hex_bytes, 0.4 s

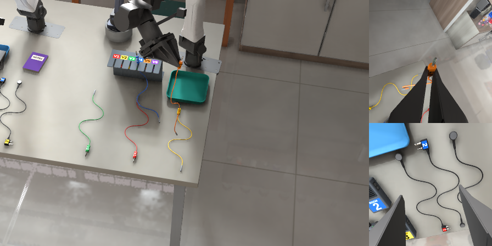R -545 1426 1414, 2 100 0, 98 -2 -21, 75. L 50 1226 1251, 49 56 -67, -67 -25 -70, 8. Camera 1553, 4 77 64, 100 -6 0

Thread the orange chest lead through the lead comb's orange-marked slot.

80080080080080080000084E5DF98AA3181E85DFFF
